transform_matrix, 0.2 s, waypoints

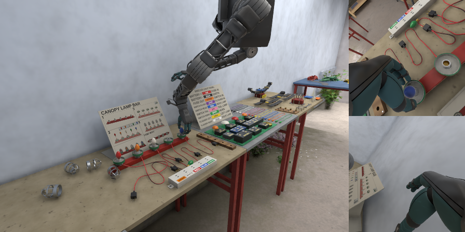R 318 -273 327, 57 10 -81, 80 15 58, 96, tips 15 -12 123, 24 106 124, 7 106 125, -10 40 66. L 324 -15 83, 17 -28 -94, 51 -80 33, 43, tips 15 -17 124, 24 -75 125, 6 -75 126, -10 -40 65. Base. Camera 419 1184 588, -4 -95 -32, -100 5 -2
right matrix: -0.179 0.800 0.573 0.318 0.984 0.150 0.097 -0.273 -0.008 0.581 -0.814 0.327; gripper: 0.096; thumb: 0.015 -0.012 0.123; index: 0.024 0.106 0.124; middle: 0.007 0.106 0.125; ring: -0.010 0.040 0.066
left matrix: 0.845 0.506 0.173 0.324 0.534 -0.797 -0.283 -0.015 -0.005 0.332 -0.943 0.083; gripper: 0.043; thumb: 0.015 -0.017 0.124; index: 0.024 -0.075 0.125; middle: 0.006 -0.075 0.126; ring: -0.010 -0.040 0.065
base: 0.000 0.000 0.000

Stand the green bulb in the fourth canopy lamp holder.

left matrix: 0.845 0.506 0.174 0.324 0.535 -0.796 -0.283 -0.015 -0.005 0.332 -0.943 0.091; gripper: 0.042; middle: 0.006 -0.075 0.125
